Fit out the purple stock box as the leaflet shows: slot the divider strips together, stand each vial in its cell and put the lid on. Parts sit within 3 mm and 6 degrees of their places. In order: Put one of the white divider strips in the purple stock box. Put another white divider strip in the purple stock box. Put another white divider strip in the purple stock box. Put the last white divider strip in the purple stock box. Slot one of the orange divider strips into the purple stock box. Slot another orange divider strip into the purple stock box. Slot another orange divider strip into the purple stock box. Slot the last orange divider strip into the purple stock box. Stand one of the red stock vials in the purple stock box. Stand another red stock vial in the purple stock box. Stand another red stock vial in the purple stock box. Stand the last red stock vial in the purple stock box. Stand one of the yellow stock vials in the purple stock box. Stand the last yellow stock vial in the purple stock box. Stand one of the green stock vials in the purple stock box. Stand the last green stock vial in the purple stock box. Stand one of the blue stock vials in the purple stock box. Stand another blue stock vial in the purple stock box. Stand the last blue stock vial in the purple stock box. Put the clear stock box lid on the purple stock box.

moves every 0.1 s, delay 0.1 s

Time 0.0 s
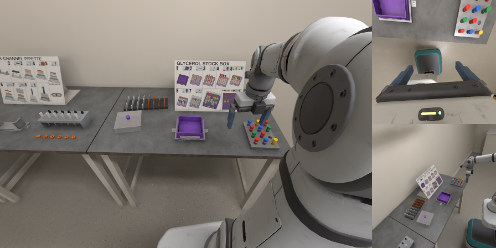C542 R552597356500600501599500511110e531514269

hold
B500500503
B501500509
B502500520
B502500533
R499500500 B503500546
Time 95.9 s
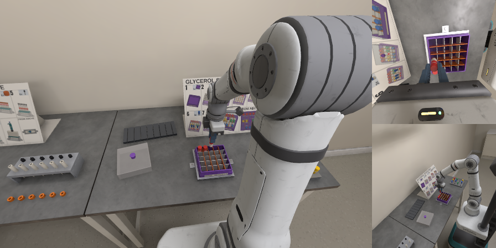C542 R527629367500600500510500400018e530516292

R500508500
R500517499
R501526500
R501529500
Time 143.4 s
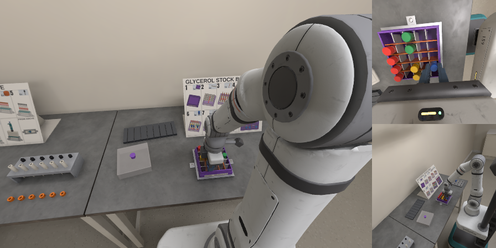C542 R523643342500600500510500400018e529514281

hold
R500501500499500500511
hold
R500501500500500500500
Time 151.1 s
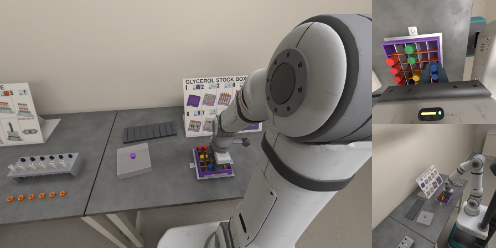C542 R529643342500600500510500400018e531514282

hold
R500501500500500500511
hold
hold
hold
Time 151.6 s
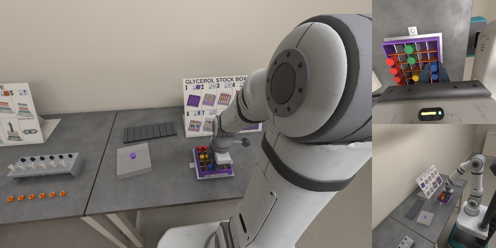C542 R529644342500600500510500400027e531514282

R501497500
R506486502
R513475505
R528479510
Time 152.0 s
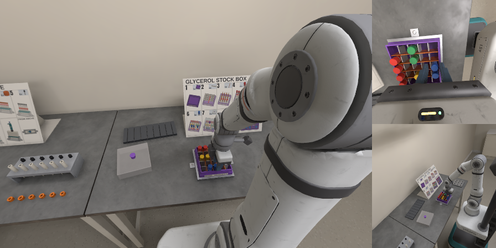C542 R531640343500600500510500401029e531514280

R541489516
R547497518
R548500518
R548501517
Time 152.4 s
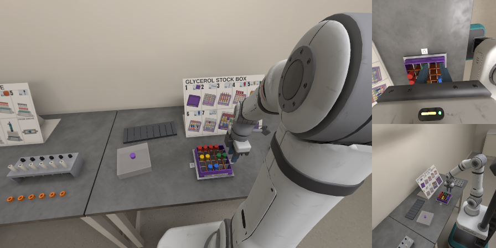C542 R549635349499600500510500400029e533514281

R549501518
R549500518
R549501518
R548501518
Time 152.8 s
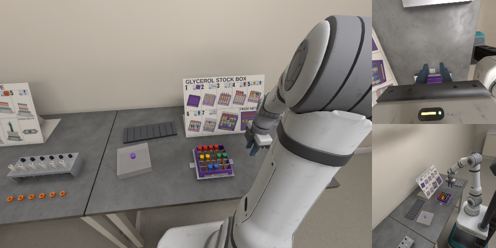C542 R570635357499600500510500400029e540516291

R548501518
R548501518
R548501518
R545501517
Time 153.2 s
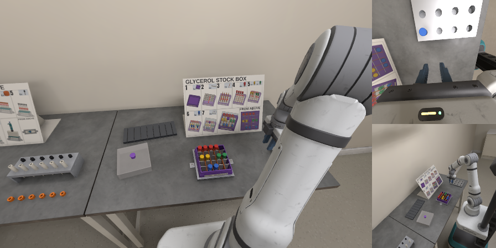C542 R591635364500600500510500400029e550521301

R541502515
R531505511
R521508507
R510506504
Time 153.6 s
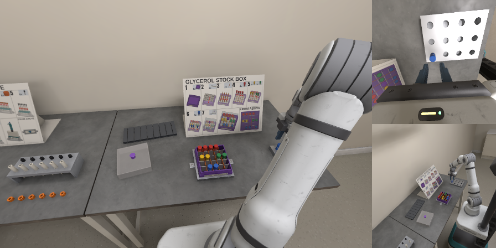C542 R607637370500600500510500400029e560526308

R503502502
hold
hold
R500506500
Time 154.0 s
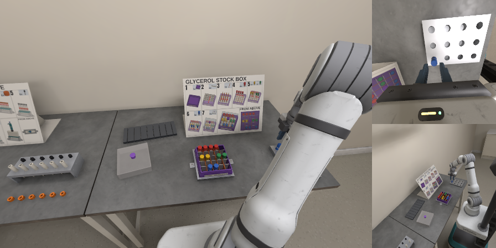C542 R609638371500600500510500400029e562528310

R500512500
R500516500
R500515500500500500485
R500509500
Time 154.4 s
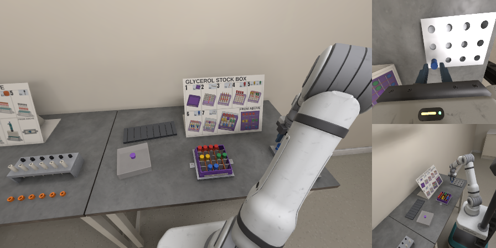C542 R609643371500600500510500400029e563529311

R500503500
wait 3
R500500500500500500495
hold
hold
R500486500
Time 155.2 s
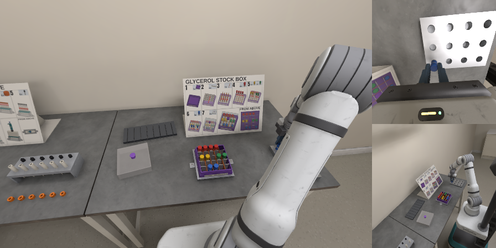C542 R609645371500600500510500400018e564530312

R499472499
R493461497
R485460494
R471472488
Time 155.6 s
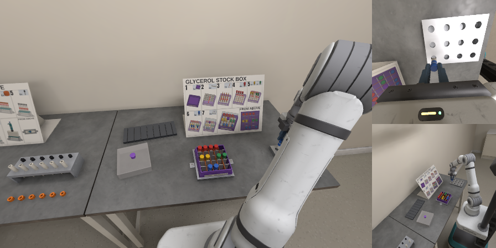C542 R607634370500600500510500400018e560526308

R459487482
R454496480
R453498480
R453499480
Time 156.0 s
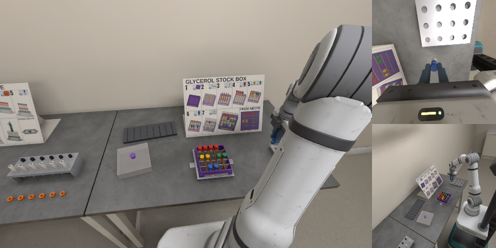C542 R591627364501600500510500400018e549519297

R453500480
R453500480
R453499480
R453499480
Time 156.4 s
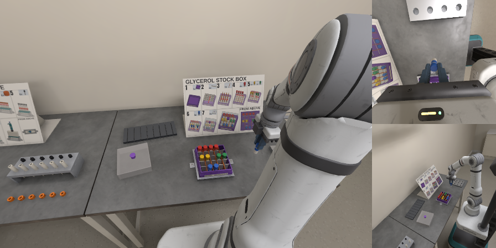C542 R571627355501600500510500400018e539515286

R453500481
R457500483
R463501485
R473504488
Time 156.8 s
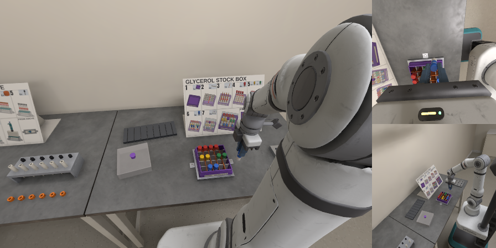C542 R551627347501600500510500400018e532514274

R482507493
R491505497
hold
hold
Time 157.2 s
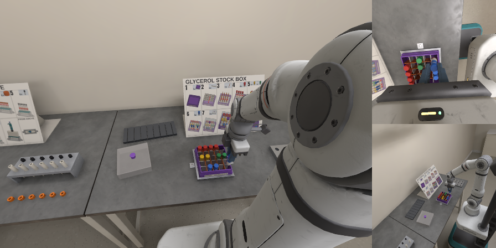C542 R542629343500600500510500400018e531514271

hold
R500507501
R500517500
R501525500
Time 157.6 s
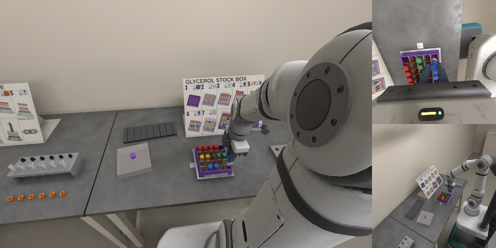C542 R542630344500600500510500400018e531514272

R501529500
R500525500
R500517500
R500507500
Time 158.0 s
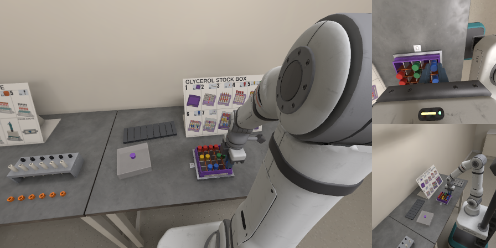C542 R542641343500600500510500400018e533514282

R500502500
hold
hold
R500501500500500500511
hold
